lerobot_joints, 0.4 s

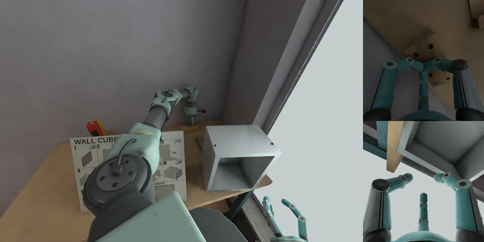R joints 9 25 -46 120 10 -17 23, 444 42 884, 66 75 5, -2 -4 100, 50, tips 0 -33 147, 28 16 147, -28 16 146. L joints 87 57 -105 37 -105 93 -159, 511 634 845, 0 0 -100, -34 -94 0, 2, tips 0 10 131, 7 -4 131, -8 -4 131. Torso joints 328. Base. Head 57 36. Camera 73 76 1378, 44 68 -59, 84 -55 0
{"right_j1.pos": 9.0, "right_j2.pos": 24.8, "right_j3.pos": -45.6, "right_j4.pos": 120.3, "right_j5.pos": 9.9, "right_j6.pos": -17.2, "right_j7.pos": 23.2, "right_grip.pos": 35, "right_thumb_x.pos": 0.0, "right_thumb_y.pos": -33.2, "right_thumb_z.pos": 146.5, "right_index_x.pos": 28.2, "right_index_y.pos": 16.5, "right_index_z.pos": 146.8, "right_middle_x.pos": -28.1, "right_middle_y.pos": 16.5, "right_middle_z.pos": 146.5, "left_j1.pos": 87.3, "left_j2.pos": 57.1, "left_j3.pos": -105.3, "left_j4.pos": 37.1, "left_j5.pos": -104.5, "left_j6.pos": 93.4, "left_j7.pos": -159.2, "left_grip.pos": 2, "left_thumb_x.pos": 0.0, "left_thumb_y.pos": 9.8, "left_thumb_z.pos": 130.7, "left_index_x.pos": 7.4, "left_index_y.pos": -4.3, "left_index_z.pos": 130.6, "left_middle_x.pos": -8.0, "left_middle_y.pos": -4.4, "left_middle_z.pos": 130.8, "t1.pos": 327.6, "forward.pos": 0.0, "left.pos": 0.0, "turn_left.pos": 0.0, "pan.pos": 56.9, "tilt.pos": 35.9}

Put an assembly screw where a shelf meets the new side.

{"right_j1.pos": 9.0, "right_j2.pos": 24.8, "right_j3.pos": -45.6, "right_j4.pos": 120.3, "right_j5.pos": 9.9, "right_j6.pos": -17.2, "right_j7.pos": 23.2, "right_grip.pos": 35, "right_thumb_x.pos": 0.0, "right_thumb_y.pos": -33.1, "right_thumb_z.pos": 146.8, "right_index_x.pos": 28.2, "right_index_y.pos": 16.4, "right_index_z.pos": 146.7, "right_middle_x.pos": -27.7, "right_middle_y.pos": 17.1, "right_middle_z.pos": 146.3, "left_j1.pos": 87.7, "left_j2.pos": 57.4, "left_j3.pos": -105.4, "left_j4.pos": 37.8, "left_j5.pos": -104.7, "left_j6.pos": 93.5, "left_j7.pos": -158.9, "left_grip.pos": 0, "left_thumb_x.pos": 0.0, "left_thumb_y.pos": 6.3, "left_thumb_z.pos": 128.1, "left_index_x.pos": 2.5, "left_index_y.pos": -1.3, "left_index_z.pos": 127.3, "left_middle_x.pos": -2.9, "left_middle_y.pos": -1.4, "left_middle_z.pos": 127.5, "t1.pos": 327.6, "forward.pos": -0.1, "left.pos": 0.0, "turn_left.pos": 0.0, "pan.pos": 56.8, "tilt.pos": 35.9}
